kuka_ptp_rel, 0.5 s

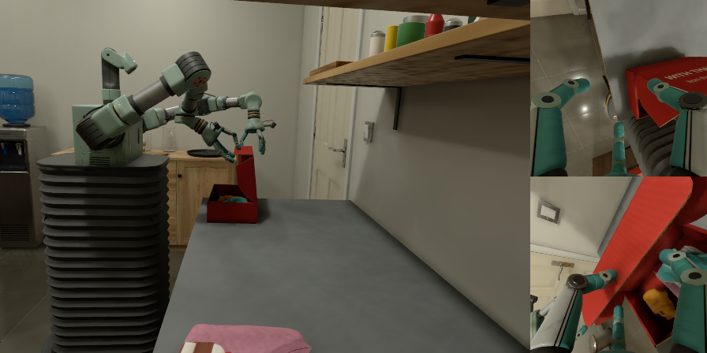R joints 126 4 -114 129 -155 105 98, 496 5 256, 85 -3 -53, -53 2 -85, 86, tips 0 -11 145, 61 36 147, -61 35 147. L joints 109 41 -100 75 -97 100 -68, 589 240 225, 7 -28 -96, 33 -90 28, 92, tips 0 54 147, 47 -27 147, -47 -27 147. Torso joints 306. Base. Camera 470 -1425 443, 10 98 -20, 99 -9 4

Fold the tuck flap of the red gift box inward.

R: PTP_REL {A1 -0.98, A2 -0.63, A3 -0.64, A4 -0.38, A5 -0.58, A6 0.23, A7 0.53}
R: GRIP(86.8)
R: SET_index({index_x 1.6, index_y 1.2, index_z 0.5})
R: SET_middle({middle_x -1.6, middle_y 1.4, middle_z 0.5})
L: GRIP(92.9)
